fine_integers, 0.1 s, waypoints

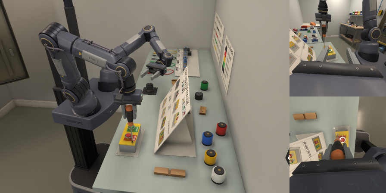R 421 -328 211, 0 0 -100, -98 -18 0, 32. L 386 12 230, -25 -97 -8, -97 25 0, 56. Base. Camera 757 -1015 769, -31 80 -52, 94 33 -4
42140,-32775,21133,-24134,20080,65,3188,38584,1174,22983,10741,-13828,9930,5606,0,0,0

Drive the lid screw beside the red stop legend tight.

42156,-32812,20690,-18077,25664,-69,0,38618,1160,23001,10733,-13828,9939,5606,12,3,-2
